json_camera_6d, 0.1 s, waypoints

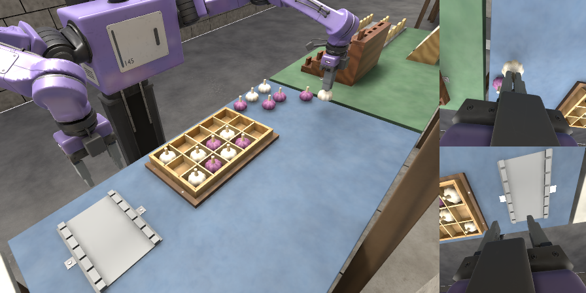R -261 54 579, 5 75 66, -69 50 -52, 60. L 393 -221 944, 5 75 66, -69 51 -52, 8. Base. Camera 582, -5 -75 -66
{"right": {"position": [-0.261, 0.054, 0.579], "rotation": [0.722, 0.427, -0.544, -0.690, 0.503, -0.521], "gripper": 0.060}, "left": {"position": [0.393, -0.221, 0.944], "rotation": [0.724, 0.427, -0.542, -0.688, 0.509, -0.518], "gripper": 0.008}, "base": [0.000, 0.000, 0.000]}

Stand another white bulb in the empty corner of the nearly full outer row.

{"right": {"position": [-0.261, 0.054, 0.579], "rotation": [0.723, 0.430, -0.540, -0.689, 0.506, -0.520], "gripper": 0.060}, "left": {"position": [0.300, -0.191, 0.897], "rotation": [0.722, 0.429, -0.542, -0.689, 0.506, -0.518], "gripper": 0.005}, "base": [0.000, 0.000, 0.001]}
